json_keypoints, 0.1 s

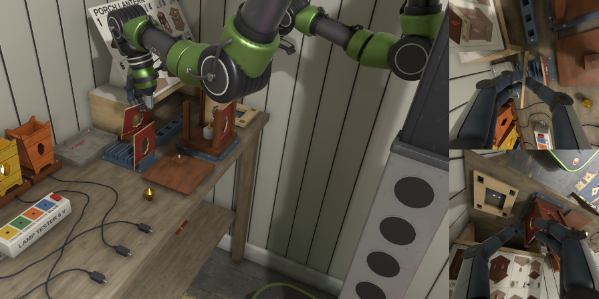R 426 -261 216, 27 21 -94, -62 79 0, 33, tips 0 -25 145, 12 25 147, -12 24 146. L 579 83 187, 38 -22 -90, -90 16 -41, 0, tips 0 8 145, 12 -8 146, -12 -7 146. Base. Camera -115 742 668, 44 -71 -55, -82 -56 6
{"right": {"points": [393.6, -286.0, 329.0, 442.0, -282.1, 216.1, 409.2, -240.3, 215.9], "thumb": [0.0, -25.5, 144.9], "index": [11.5, 25.1, 146.5], "middle": [-11.5, 24.5, 146.2]}, "left": {"points": [533.8, 108.9, 294.7, 570.2, 84.7, 182.4, 588.1, 81.5, 190.7], "thumb": [0.0, 8.2, 144.6], "index": [11.5, -7.8, 145.8], "middle": [-11.5, -7.0, 146.2]}, "base": [0.0, 0.0, 0.000]}

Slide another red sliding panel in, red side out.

{"right": {"points": [393.9, -286.0, 328.9, 442.3, -282.1, 216.0, 409.4, -240.4, 215.9], "thumb": [0.0, -25.7, 145.0], "index": [11.5, 25.6, 146.4], "middle": [-11.5, 24.8, 146.3]}, "left": {"points": [523.4, 107.3, 303.0, 564.8, 79.1, 193.5, 580.9, 72.3, 203.1], "thumb": [0.0, -6.1, 138.0], "index": [11.5, 3.0, 141.2], "middle": [-11.5, 6.7, 140.2]}, "base": [-0.1, -0.1, 0.000]}
